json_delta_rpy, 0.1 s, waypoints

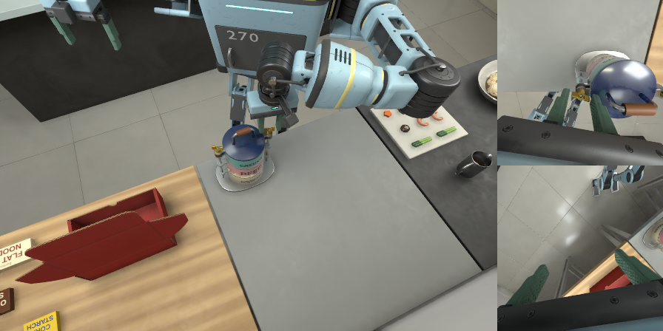R 310 -379 339, 0 0 -100, 0 100 0, 110. L 377 72 191, -1 0 -100, 36 -93 0, 35. Base. Camera 837 105 817, -47 -9 -88, -18 98 -1

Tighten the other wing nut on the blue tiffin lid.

{"right": {"position": {"x": 0.4, "y": -0.3, "z": 0.6}, "rotation": {"roll": -0.3, "pitch": 0.2, "yaw": -0.1}}, "left": {"position": {"x": 0.3, "y": -0.9, "z": -0.1}, "rotation": {"roll": 0.5, "pitch": -0.6, "yaw": 41.5}}, "base": {"forward": 0.4, "left": -0.1, "turn_left": 0.0}}
